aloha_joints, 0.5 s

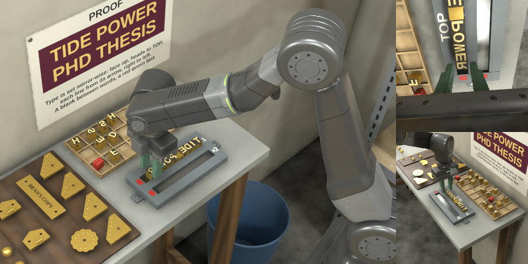R joints -21 36 86 0 58 -60, 541 117 45, 0 0 -100, -99 16 0, 28. Torso joints 407. Camera -40 883 1149, 37 -60 -71, -80 -59 8
[-0.369, 0.629, 1.507, 0.003, 1.006, -1.041, 0.25, 0.407]

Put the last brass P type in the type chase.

[-0.243, 0.668, 1.382, 0.042, 1.043, -0.672, 0.25, 0.407]
